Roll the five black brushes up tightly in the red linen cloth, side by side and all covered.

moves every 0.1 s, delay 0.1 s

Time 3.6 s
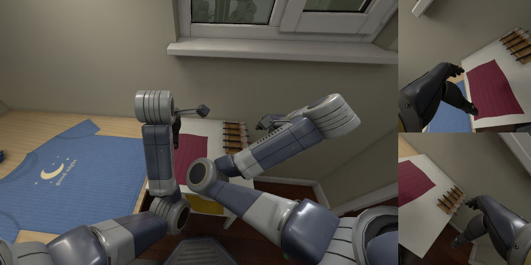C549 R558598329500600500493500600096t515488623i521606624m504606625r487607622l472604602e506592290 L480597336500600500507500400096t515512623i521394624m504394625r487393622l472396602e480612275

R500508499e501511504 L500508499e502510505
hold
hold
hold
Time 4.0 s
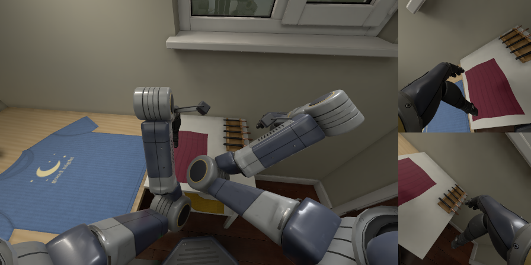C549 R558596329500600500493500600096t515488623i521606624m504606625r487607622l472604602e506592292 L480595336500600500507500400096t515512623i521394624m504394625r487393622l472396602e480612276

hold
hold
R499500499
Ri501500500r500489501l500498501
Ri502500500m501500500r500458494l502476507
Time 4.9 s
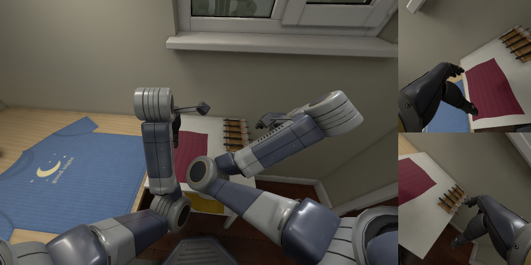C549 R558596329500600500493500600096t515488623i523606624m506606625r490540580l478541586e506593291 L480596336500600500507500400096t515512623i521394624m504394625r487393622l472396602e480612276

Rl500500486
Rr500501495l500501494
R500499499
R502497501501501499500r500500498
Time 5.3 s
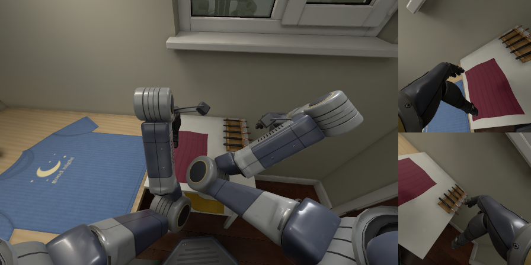C549 R558596329500600500493500600096t515488623i523606624m506606625r490540568l478539561e506593291 L480596336500600500507500400096t515512623i521394624m504394625r487393622l472396602e480612276

R504494504503502498500r500500499e505502502
R506490508504502498500e509505505
R509486511505503497500e514506508
R511483514507504496500e515507508
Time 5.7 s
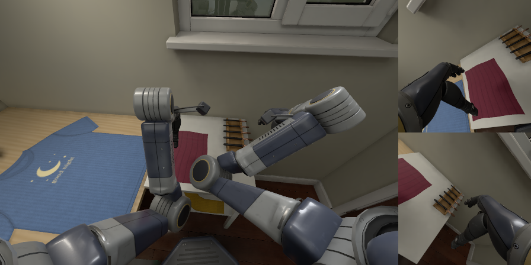C549 R560593332503600504496496600096t515488623i523606624m506606625r490540566l479539560e508593293 L480596336500600500507500400096t515512623i521394624m504394625r487393622l472396602e480612276

R511480516509505495500e517508507
R511476517510505494500e520510507
R510475518510505494500e526511508
R509475520510504494500e529512508
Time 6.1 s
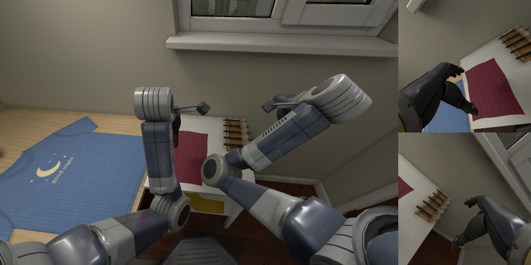C549 R565583340512598517503483598096t515488623i523606624m506606625r490540566l479539560e516597296 L480595336500600500507500400096t515512623i521394624m504394625r487393622l472396602e480612276

R506476520510503494500e531512507
R503477520509502494500e533513505
R499481521509502494500e535513502
R496486521508501495500e536514499
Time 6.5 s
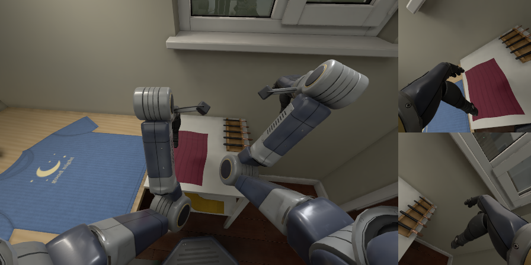C549 R568574349521594528505471595096t515488623i523606624m506606625r490540566l479539560e530601300 L480595336500600500507500400096t515512623i521394624m504394625r487393622l472396602e480612276

R492493520506499496500e537513498
R490501519e537513495
R488509518501498499500e537513492
R486517516500498500500e536512489
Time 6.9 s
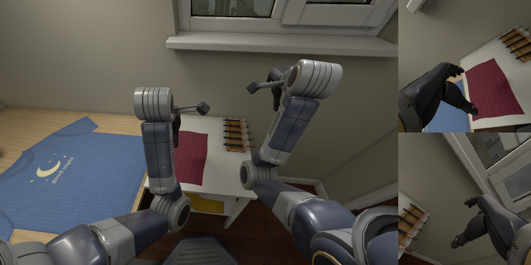C549 R565571359526590535503463593096t515488623i523606624m506606625r490540566l479539560e546607299 L480595336500600500507500400096t515512623i521394624m504394625r487393622l472396602e480612276

R485526514498498501500e534512487
R486533512496498503500e531511485
R487538508494498504500e529509484
R488542504492499505500e527508483
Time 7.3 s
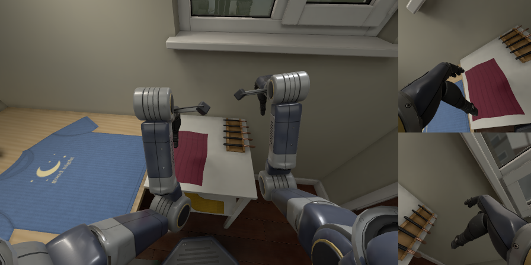C549 R558584366523592531501468595096t515488623i523606624m506606625r490540566l479539560e561612294 L480595336500600500507500400096t515512623i521394624m504394625r487393622l472396602e480612276

R488545501492500507500e524508483
R489545497491500507500e521507483
R491544494491501507500e518506484
R492541493491502507500e515505485
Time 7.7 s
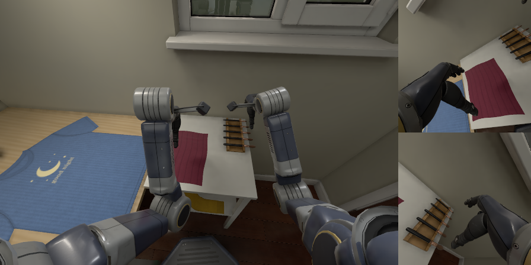C549 R553605366514597518503481598096t515488623i523606624m506606625r490540566l479539560e572616286 L480596336500600500507500400096t515512623i521394624m504394625r487393622l472396602e480612276

R493538491491502507500e513504486
R493533490492502507500e511504487
R494528490494502506500e508503489
R495522491495502504500e506502492
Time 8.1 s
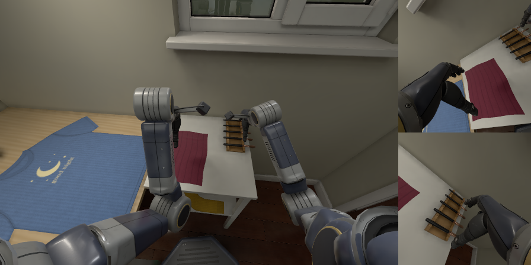C549 R550621362504600505508494600096t515488623i523606624m506606625r490540566l479539560e578618280 L480596336500600500507500400096t515512623i521394624m504394625r487393622l472396602e480612276

R497516493496502503500e504501495
R498510495497501502500e503500497
R498504497
hold
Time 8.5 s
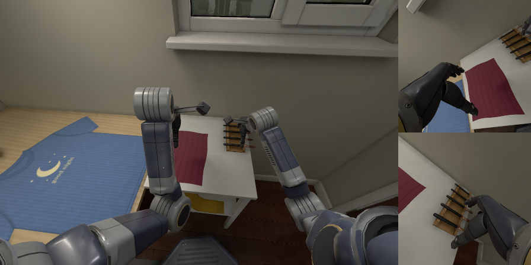C549 R549628359500600500510500599096t515488623i523606624m506606625r490540566l479539560e580619276 L480596336500600500507500400096t515512623i521394624m504394625r487393622l472396602e480612276

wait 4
R499498498
hold
R499499499
hold
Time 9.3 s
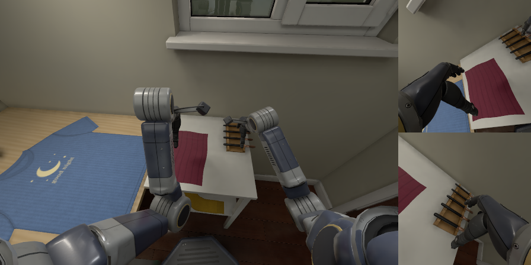C549 R549628359500600500510500599096t515488623i523606624m506606625r490540566l479539560e580619276 L480596336500600500507500400096t515512623i521394624m504394625r487393622l472396602e480612276

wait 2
L498499500
L496498502501501501500
L494497504503501501500e493501505
L493496506504501501500e489502507
L490495508504502502500e487501508
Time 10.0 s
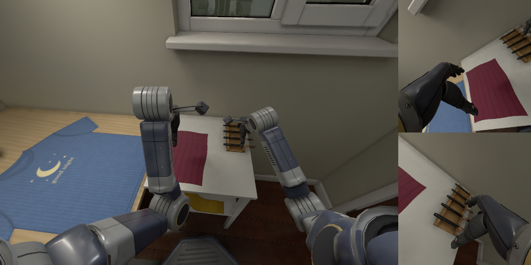C549 R549628359500600500510500599096t515488623i523606624m506606625r490540566l479539560e580619277 L478595337499600502506502400096t515512623i521394624m504394625r487393622l472396602e479612277

L488494510504503503500e484500509
L487494511504503503500e481501510
L485494512505503503500e479501510
L482494512506504504500e476502509
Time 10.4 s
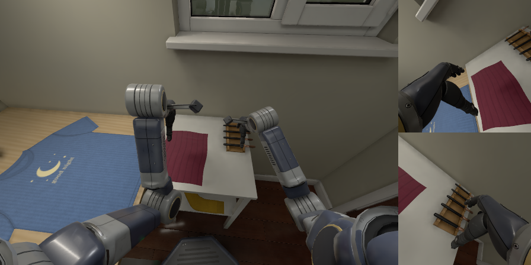C549 R549628359500600500510500599096t515488623i523606624m506606625r490540566l479539560e580619276 L474593342495600508502508400096t515512623i521394624m504394625r487393622l472396602e472612281

L481495512506505505500e473502509
L480496512505505506500e470502508
L478497512504505506500e468501507
L476498511504505506500e466501504
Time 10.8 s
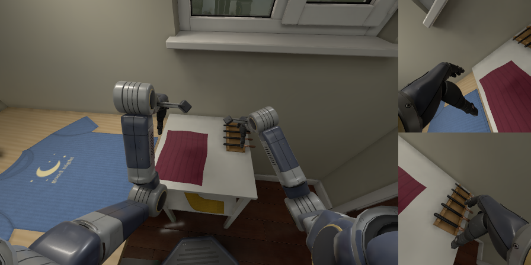C549 R549628359500600500510500599096t515488623i523606624m506606625r490540566l479539560e580619276 L465590349488598516494516401096t515512623i521394624m504394625r487393622l472396602e460613285

L476501510503505506500e464502501
L475504508502506506500e463502499
L474507506501506506500e462503495
L474510504500506506500e461502492
